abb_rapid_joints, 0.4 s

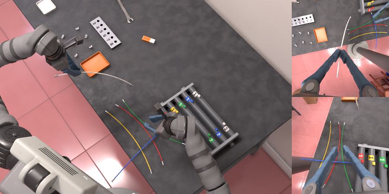R joints 43 33 -56 113 -131 85 -52, 441 15 82, 0 64 -77, 100 1 0, 18. L joints 54 71 -29 130 -133 132 -34, 400 324 271, 17 -14 -97, -63 -77 0, 1. Camera 39 -349 1539, 30 28 -91, 58 -81 -6
T_ROB_R: MoveAbsJ [42.8,33.2,-55.5,113.2,-130.7,84.7,-52.4], vmax, fine, tool0;
T_ROB_R: g_MoveTo 18.4;
T_ROB_L: MoveAbsJ [53.8,71.1,-29.2,130.2,-133.3,132.0,-33.8], vmax, fine, tool0;
T_ROB_L: g_MoveTo 1.3;

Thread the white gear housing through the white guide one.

T_ROB_R: MoveAbsJ [43.2,33.3,-55.4,113.5,-130.6,85.0,-52.2], vmax, fine, tool0;
T_ROB_L: MoveAbsJ [53.8,71.1,-29.1,130.3,-133.3,131.9,-33.8], vmax, fine, tool0;
T_ROB_L: g_MoveTo 0.5;
